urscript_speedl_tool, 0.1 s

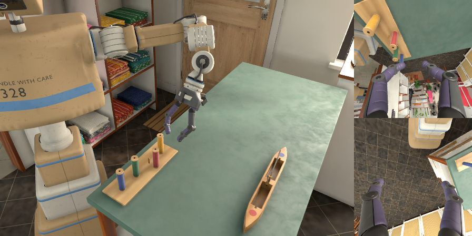R -502 419 444, 0 100 0, 92 0 39, 126, tips 0 -74 146, 0 74 147. L -3 555 663, -36 84 -41, 69 -5 -72, 35, tips 0 27 146, 0 -25 146. Base. Camera 740, 1 60 80, 100 -1 0

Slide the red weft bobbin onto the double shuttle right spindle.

speedl(in_tool([0.000, 0.000, 0.000, 0.00, 0.00, 0.00]), a=5) # right
rq_move(0) # right
set_thumb([0.000, 0.000, 0.000]) # right
set_index([0.000, 0.000, 0.000]) # right
speedl(in_tool([0.040, -0.140, 0.047, 0.23, -0.31, 0.13]), a=5) # left
rq_move(175) # left
set_thumb([0.000, 0.000, 0.000]) # left
set_index([0.000, 0.000, 0.000]) # left
set_base([0.000, 0.000, 0.00])
